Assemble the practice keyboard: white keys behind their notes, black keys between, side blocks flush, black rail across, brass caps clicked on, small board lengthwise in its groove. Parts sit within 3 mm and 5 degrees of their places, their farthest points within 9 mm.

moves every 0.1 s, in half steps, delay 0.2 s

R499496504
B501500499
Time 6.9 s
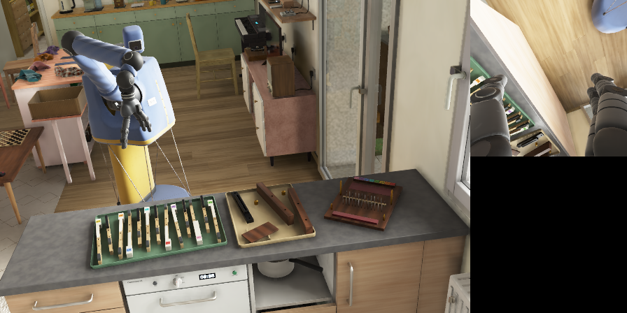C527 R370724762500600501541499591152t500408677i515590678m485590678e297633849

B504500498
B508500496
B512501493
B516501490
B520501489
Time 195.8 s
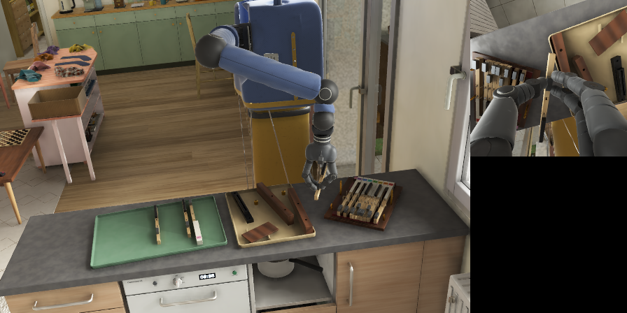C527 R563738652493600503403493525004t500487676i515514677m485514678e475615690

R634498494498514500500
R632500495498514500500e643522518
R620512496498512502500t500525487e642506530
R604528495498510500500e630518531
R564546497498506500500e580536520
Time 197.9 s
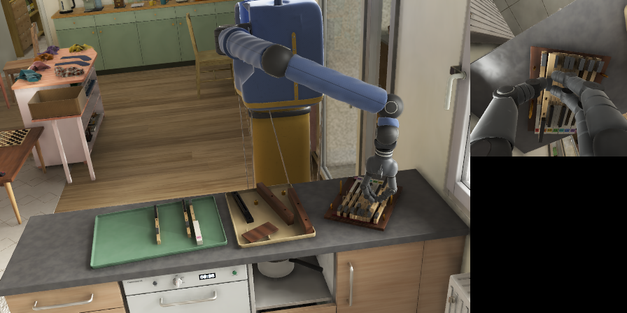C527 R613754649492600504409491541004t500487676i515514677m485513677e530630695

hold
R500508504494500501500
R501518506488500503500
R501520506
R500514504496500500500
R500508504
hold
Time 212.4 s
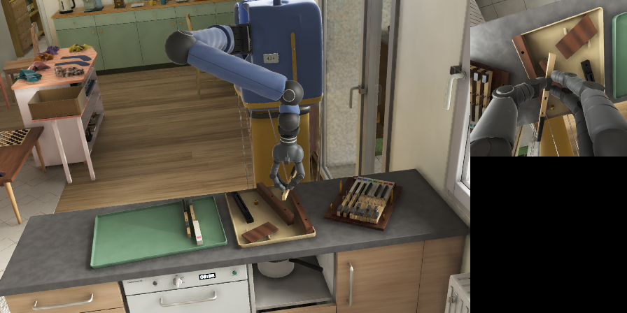C527 R534738655493600502403493521004t500486676i515514677m485513678e445610696

R632498511500512500500e615508482
R628498511500512500500e624488491
R628496511500510500500e626490497
R630498513500510500500t500520491i500483493m500484493
R620512512500510500500
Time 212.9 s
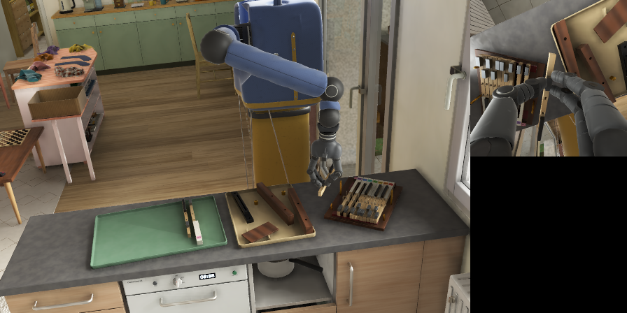C527 R568738658493600504406492532004t500486676i515514677m485513678e477611690

R599530508500510500500t500519491i500484493m500485493
R563550506t500521490i500482492m500483492
R526560503t500524488i500479491m500480491
R504550502t500526486i500477489m500478490
R498536504498500498500
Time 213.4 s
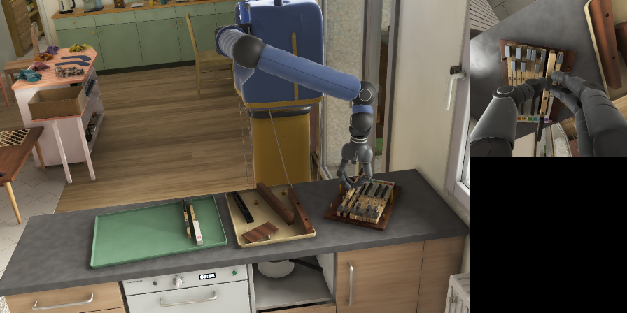C527 R593745660492600505408491539004t500486676i515514677m485513678e504618690

R500520504m500479490
R500512504t500522489i500481491m500482492
Rt500518492i500484493m500485494
hold
R502498502
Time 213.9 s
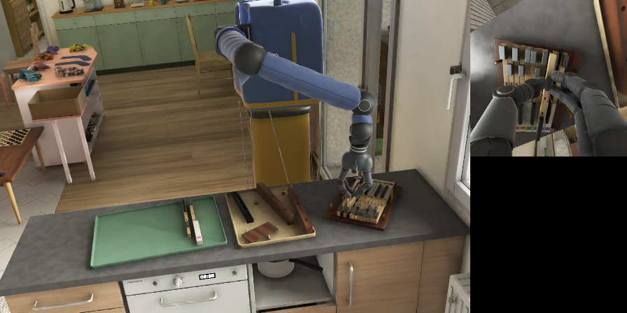C527 R593754660493600504408492539004t500486676i515513677m485512678e505624690

hold
hold
hold
R500498502
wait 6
R500508502496500500500
R500518504492498501500
R500520504492498501500
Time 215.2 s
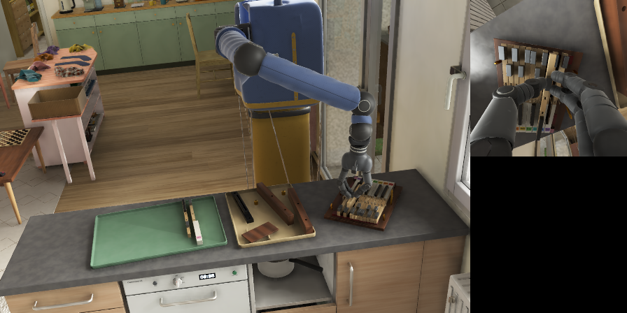C527 R593754660493600504408492539004t500486676i515513677m485512678e505624690

R502514502
R502506502
hold
hold
R502504504
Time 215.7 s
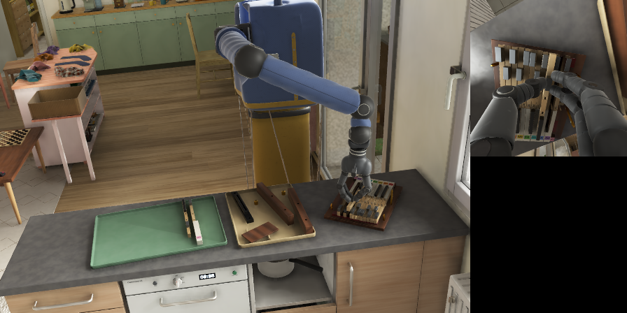C527 R593759659492600500408493538004t500486676i515513677m485512678e505626689

R502510504498500502500
R502510504496500502500
R505502506494500503500
R502498504
hold
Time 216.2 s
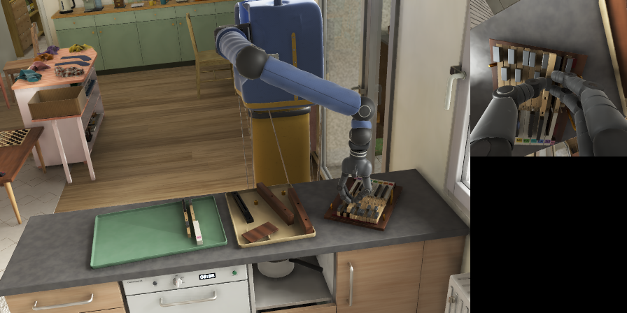C527 R593761660491600498408493538004t500486676i515513677m485512678e506627690

R500498502
hold
Rt500514494i500488495m500488495
Rt500505498i500496498m500496498
Rt500499500i500501500m500501500
Rt500498500i500502500m500502500
Rt500497500i500503500m500503500
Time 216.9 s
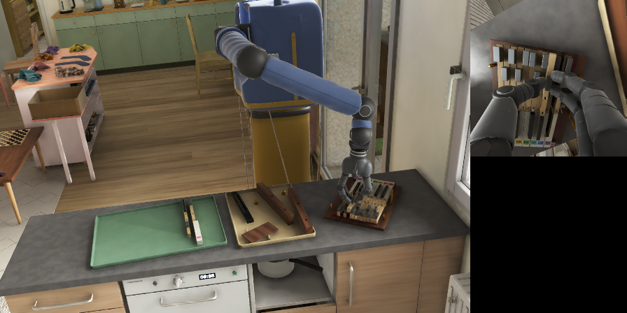C527 R593761660491600497408493538005t500486676i515514678m485513678e507627690

Rt500497500i500503500m500503500
Rm500503500
Ri500501500
Rt500499500
Rm500501500
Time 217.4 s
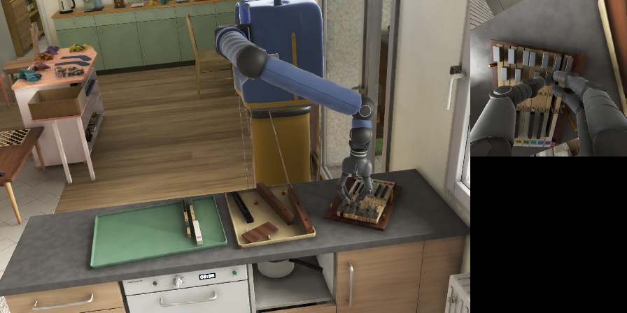C527 R593761660491600497408493538014t500481677i515518678m485518678e507627690

Rt500499500
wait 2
R500484502
R498468502t500498500i500502500m500502500
R488450503498498500500
R470442501500496500500e472456501
R436456499500494500500
R399478498502490500500
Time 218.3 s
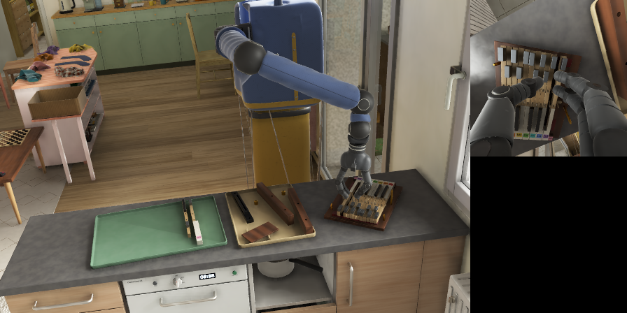C527 R591753660491599496408493538018t500479677i515519678m485520678e505623690

R377494498502488500500
R371498495502486498500
R369502497502486498500
R367502497502488500500e383490512
R373500499502488500500e391488517
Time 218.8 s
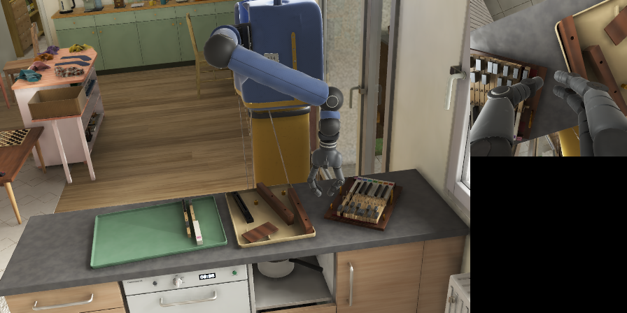C527 R562750658493600496404494528019t500478677i515520678m485520678e479615689

R371500497502486500500e390488523
R369500497502486500500
R369502497502486500500
R371502497502486500500
R371502497502488500500e403494538
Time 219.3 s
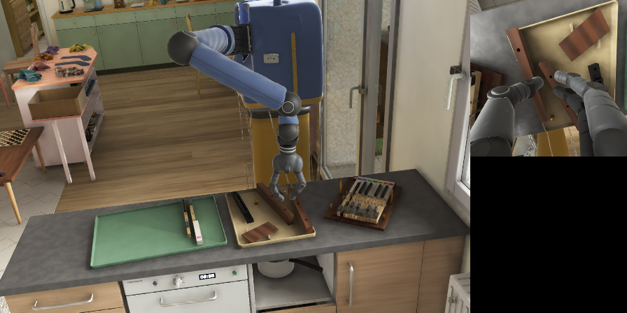C527 R527751657494600496401495515019t500478677i515520678m485520678e447611695

R373500497502488500500
R371500497502486500500
R371502497502486500500
R371500495502488500500e417496551
R371500497502488502500
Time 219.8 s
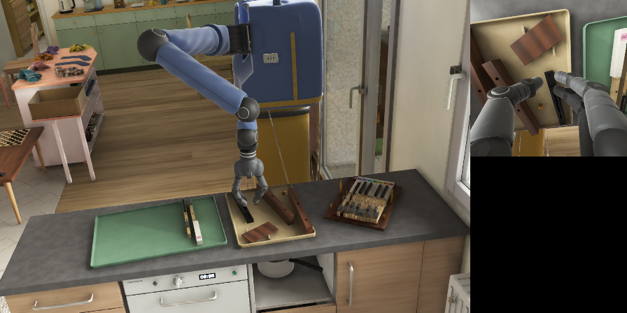C527 R491752656496600498400496502019t500478677i515520678m485520678e418609707

R371500497500486502500
R375500497500486500500e415530557
R377502496502488500500e406564562
R379504496502488502500e410584561
R387510497500488502500e431564553
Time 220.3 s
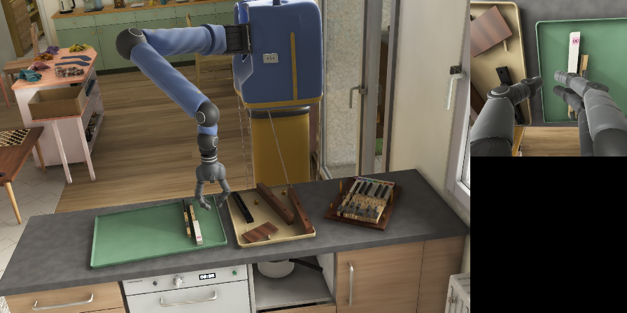C527 R459752655497600498400497491019t500478677i515520678m485520678e395610722

R415524499500492502500e465536530
R450540499500494502500
R480542500
R496532500
R502520502
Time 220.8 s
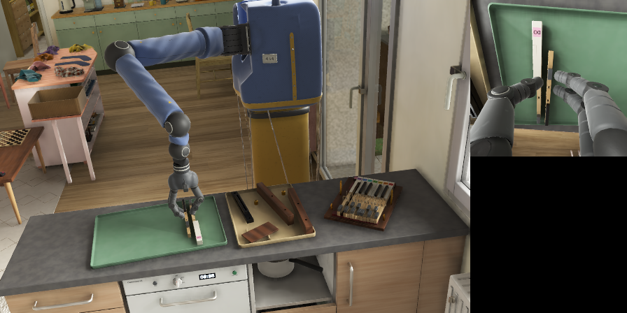C527 R434759654497600500402497482019t500478677i515520678m485520678e380624734

R502512504
R500504504
hold
R502496502
hold
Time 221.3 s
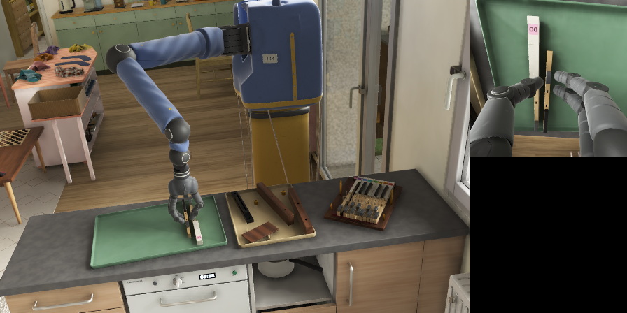C527 R432765654497600500402497482019t500478677i515520678m485520678e380627733

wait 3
R502496502
hold
hold
R501496514498500504500
R497498528497500510500
R494500543496500517500e494510505
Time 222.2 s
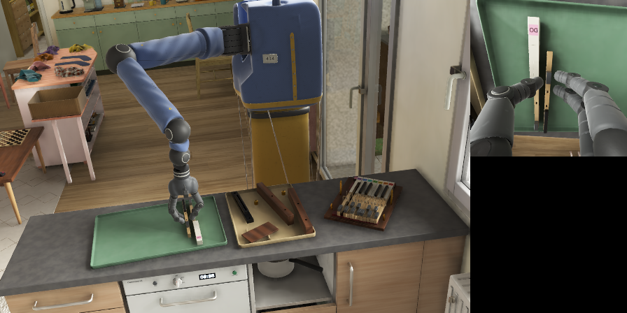C527 R433765654496600499402496482019t500478677i515520678m485520678e381627733

R493502549496500521500e492522505
R494506543498500518500e496522500
R497508528499500512500e502514496
R499514514e507510491
R503516506
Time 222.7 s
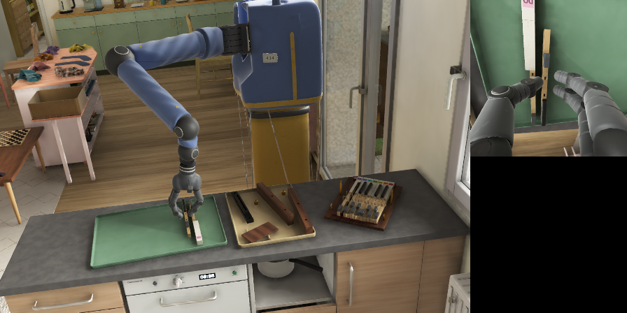C527 R430766664482598496403482482019t500478677i515520678m485520678e379629734

R508512503
R517504504
R521498506
R521492504
R512480497500500498500
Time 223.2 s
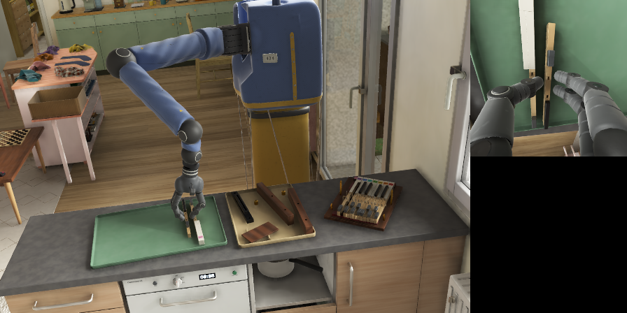C527 R432770665481598497404481482019t500478677i515520678m485520678e380630733

R501470488501500494500
R495476470503500488500
R493490454502500482500
R496496456502500482500
R497496470501500488500
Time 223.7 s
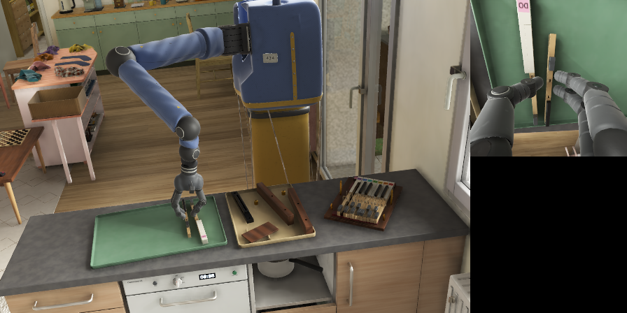C527 R433765662486599498403485482019t500478677i515520678m485520678e380629733

R500496484501500492500
R503496492
hold
hold
hold
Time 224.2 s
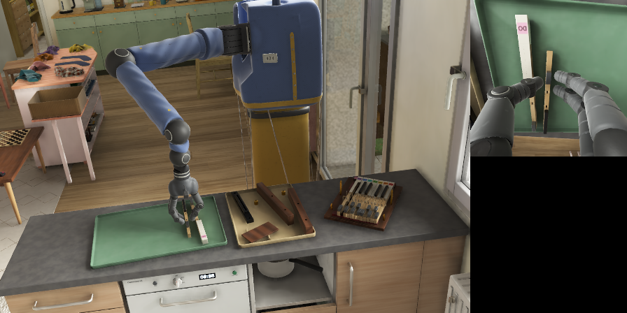C527 R433765654496600500402496482019t500478677i515520678m485520678e379631734

hold
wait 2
R502508502
R500520502
R500526502
R502520502
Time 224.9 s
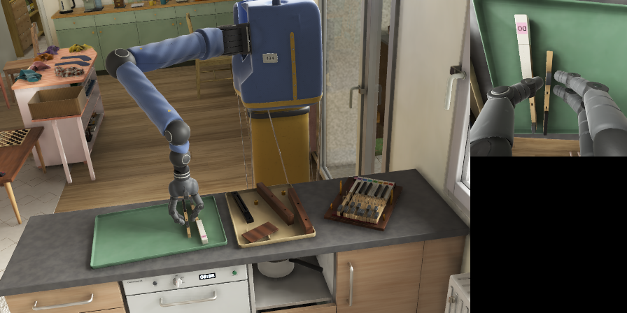C527 R433766654496600499402496482019t500478677i515520678m485520678e379631734

hold
R502500504
Rt500504500i500497500m500495500
Rt500505500i500496500m500494500
R502496502500500498500t500505500i500496500
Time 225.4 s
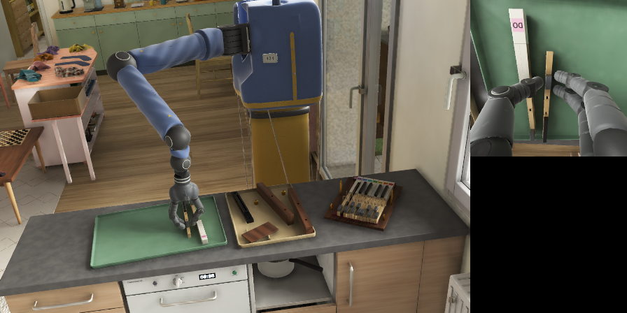C527 R432771654496600499402496482019t500479677i515520678m485520678e380634733

Rt500505500i500496500m500494500
Rt500505500i500496500m500494500
Rt500500499i500496500m500499499
Rt500506498i500497499m500495498
Rt500517492i500489495m500486494
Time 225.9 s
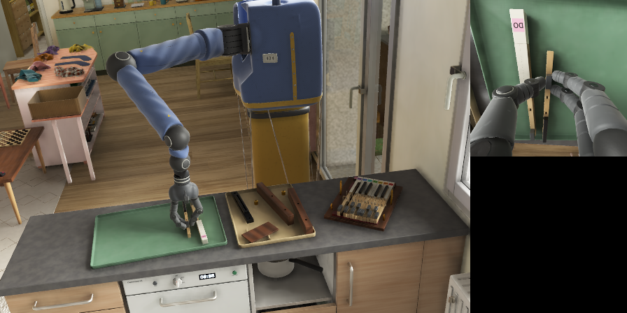C527 R432771654497600499402497482007t500484677i515515678m485514679e379634733

Rt500527486i500482491m500479490
Rt500529485i500479490m500476489
R502494502
R502484502m500476489e506492495
R502472502t500527486
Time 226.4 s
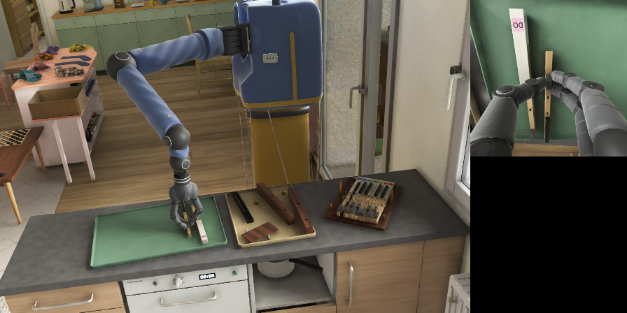C527 R432771654497600500402497482004t500487676i515513677m485513678e379634733

R502454502
R502442504
R502444504
R502456502
R502474502
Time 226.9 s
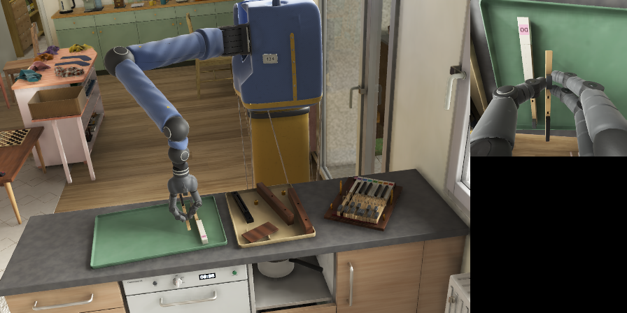C527 R432761654497600499402497482004t500487676i515513677m485513678e378629735

hold
hold
hold
R504484502
R504466502
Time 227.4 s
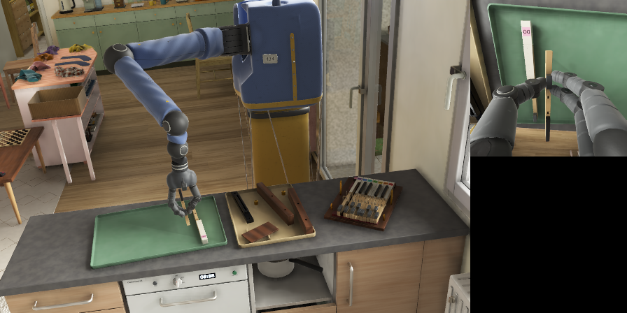C527 R432757654497600499402497482004t500487676i515513677m485513678e377627736

R502446502
R506432503
R533424505500504502500e510466495
R563428506500508502500e526464477
R599454506502512502500e542478458
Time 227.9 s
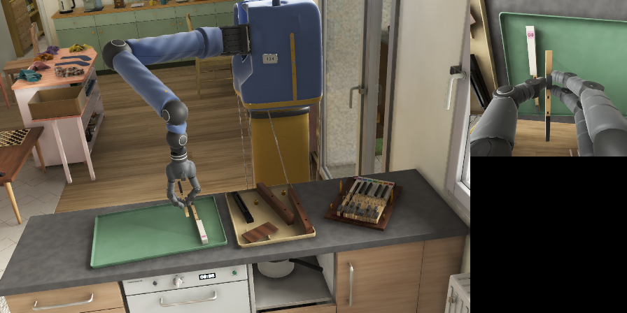C527 R433746654497600499402497482004t500487676i515513677m485513678e376623738

R621484508502516502500e553494444
R632498509502516502500e562498437
R630498509502516500500e576474436
R630498513500518500500e580474438
R630494513500518500500e584488437
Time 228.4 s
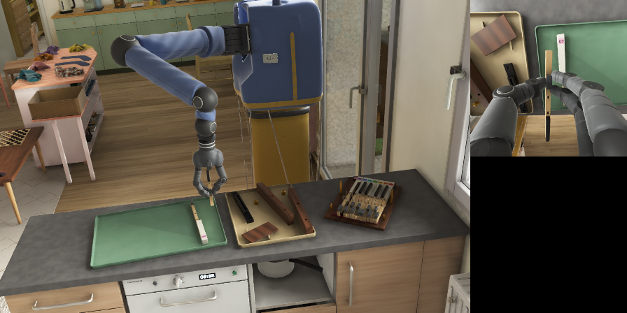C527 R458738655496600500400496493004t500487676i515513677m485513678e388617727

R632496513500516500500e584502439
R630496509500516500500e585506443
R632498509500518500500e601484443
R630496509502518500500e605474449
R632494511502516500500e608492451
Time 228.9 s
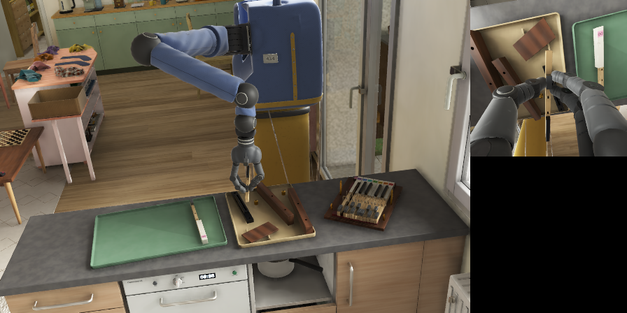C527 R496738658494600501401494511004t500487676i515513677m485513678e412613710

R630498513500516500500e600510456
R630498511500518500500e600514460
R630496509500518500500e605516463
R630496509500516500500e607518467
R628498511500516500500e608516473
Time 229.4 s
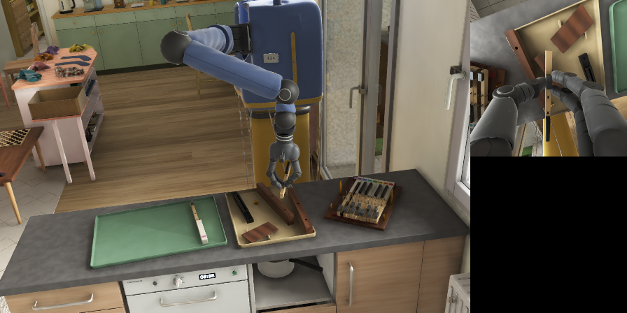C527 R531738660494600502404493527004t500487676i515513677m485513678e441610697

R630498511500516500500e616508478
R632496509500516500500e627488487
R632494509500518500500e628490493
R628500509500518500500
R609518509500514500500
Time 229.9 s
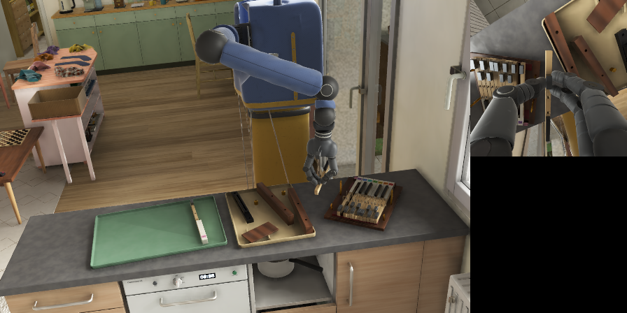C527 R566738662493600504409492541004t500487676i515513677m485513678e473610691

R587538507500510500500
R551554505500506500500
R519560504
R502548504
R498532502498500498500
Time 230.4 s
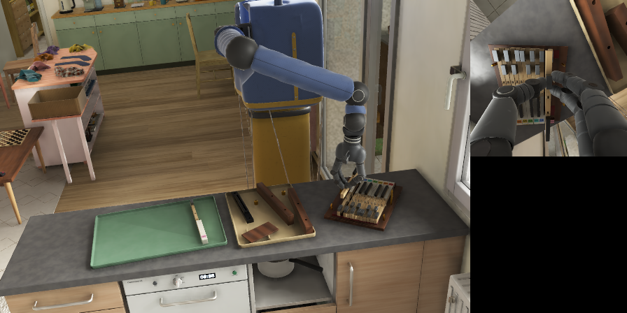C527 R588747663492600506414491551004t500487676i515513677m485513678e498618690

R500518502
R502510504
R502502502
Rt500526486i500479490m500475488
hold
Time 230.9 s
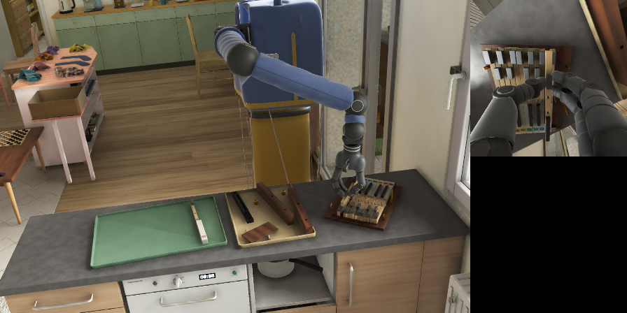C527 R588755663493600505414492551004t500487676i515513677m485513678e499624689

hold
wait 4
R502504504496502502500
R502510504494502505500
R505512506495502507500
R504510504494502505500
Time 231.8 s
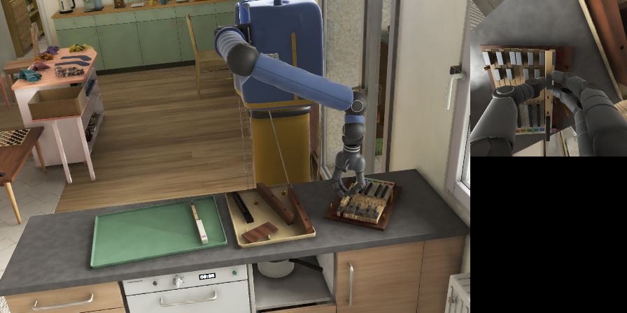C527 R588755663493600504414492551004t500487676i515513677m485513678e499624689

R502512504496500502500
R500512502
hold
R502502502
hold
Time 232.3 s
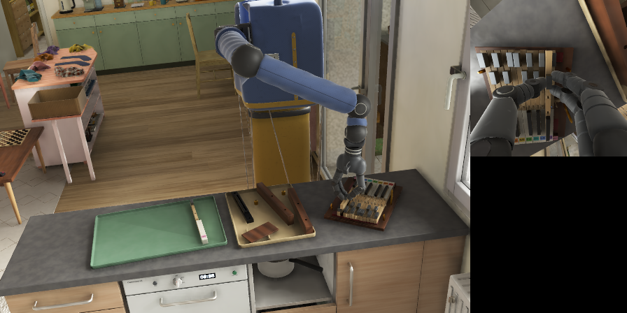C527 R588759663489599500415491552004t500487676i515513677m485513678e503626689

R502498504
hold
hold
R502502504500502502500
R502508504498502504500
R504506504496500504500
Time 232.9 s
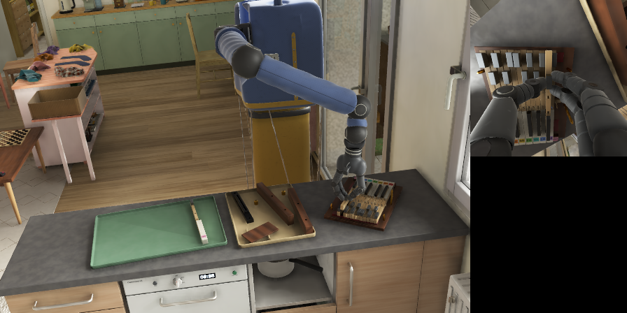C527 R588760663489599500415491552004t500487676i515513677m485513678e503626689

R505500506
R502496504496500502500
hold
hold
hold
